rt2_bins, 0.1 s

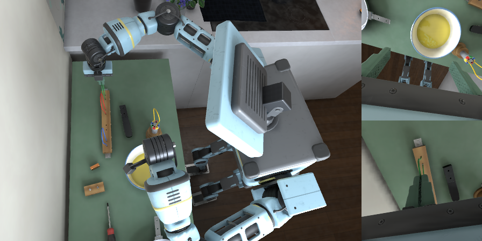R 573 -398 987, 1 0 -100, -100 9 -1, 2. L 428 57 1141, 0 0 -100, 0 -100 0, 110. Base. Camera 503 243 1987, -22 -36 -91, -96 22 14

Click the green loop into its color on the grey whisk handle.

0 128 128 138 128 128 128 255 128 128 128 128 128 128 0 128 128 128
